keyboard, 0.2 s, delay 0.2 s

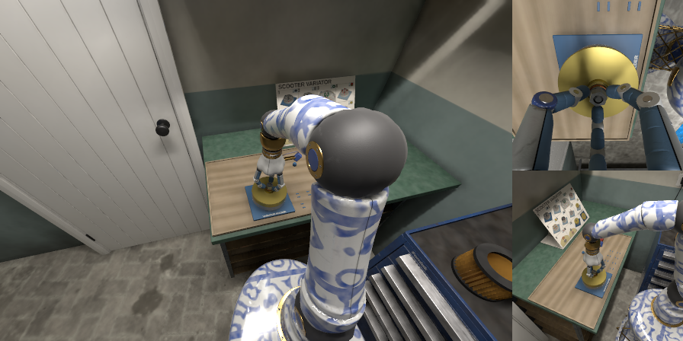R 49 542 444, 1 100 0, -29 0 -96, 27, tips 0 -21 146, 19 11 146, -19 11 147. Base. Head -8 47. Camera 645, 0 73 69, 100 0 0

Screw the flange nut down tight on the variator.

> d1 x22 thumb 0 2 0 index -1 -1 0 middle 2 -1 0
